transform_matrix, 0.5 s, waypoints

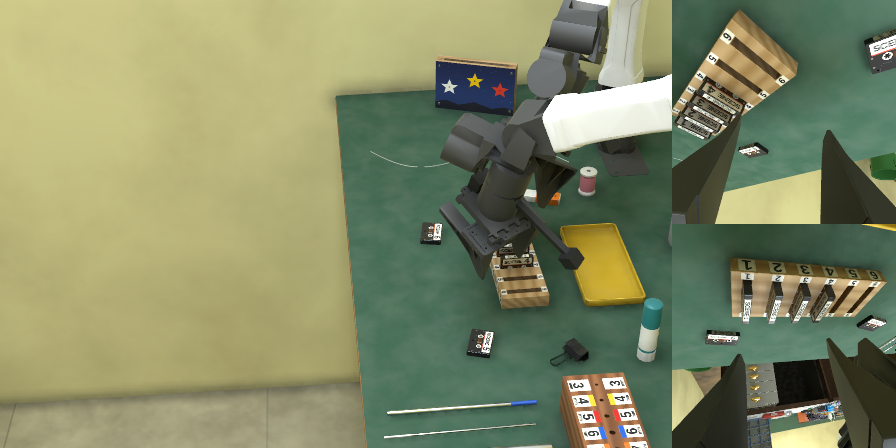R 273 -15 109, 48 28 -83, -41 91 6, 68. L 340 123 82, 15 -35 -92, 84 53 -7, 68. Camera 590 1396 1079, -1 -81 -58, -100 4 -4
right matrix: -0.775 -0.413 0.478 0.273 -0.313 0.908 0.277 -0.015 -0.548 0.065 -0.834 0.109; gripper: 0.068
left matrix: -0.516 0.843 0.149 0.340 0.768 0.533 -0.354 0.123 -0.378 -0.068 -0.923 0.082; gripper: 0.068

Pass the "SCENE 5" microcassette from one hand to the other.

right matrix: -0.382 -0.483 0.788 0.278 -0.523 0.816 0.246 0.027 -0.762 -0.318 -0.564 0.110
left matrix: -0.864 0.477 0.163 0.373 0.460 0.878 -0.131 0.182 -0.206 -0.038 -0.978 0.058
